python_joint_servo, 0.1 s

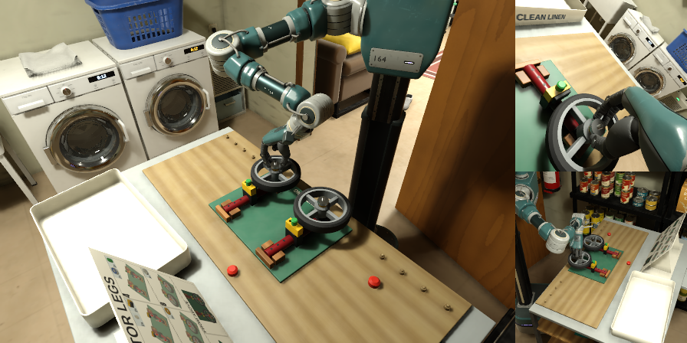R joints 74 49 -99 123 64 -116 172, 384 -214 106, 0 0 -100, -8 -100 0, 19, tips 15 29 124, 24 64 125, 6 63 125, -11 43 56, -22 42 51. Torso joints 791. Base. Camera 1060 118 703, -67 -39 -64, -47 88 -5
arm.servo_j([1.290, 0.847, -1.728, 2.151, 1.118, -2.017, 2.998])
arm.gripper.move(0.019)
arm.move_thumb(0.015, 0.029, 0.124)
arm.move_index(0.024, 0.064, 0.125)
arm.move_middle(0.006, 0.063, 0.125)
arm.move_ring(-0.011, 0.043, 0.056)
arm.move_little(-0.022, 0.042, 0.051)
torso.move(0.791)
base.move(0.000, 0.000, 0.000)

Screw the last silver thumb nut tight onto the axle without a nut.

arm.servo_j([1.292, 0.849, -1.730, 2.154, 1.114, -2.016, 2.990])
arm.gripper.move(0.004)
arm.move_thumb(0.017, 0.037, 0.122)
arm.move_index(0.024, 0.060, 0.124)
arm.move_middle(0.006, 0.059, 0.124)
arm.move_ring(-0.011, 0.044, 0.055)
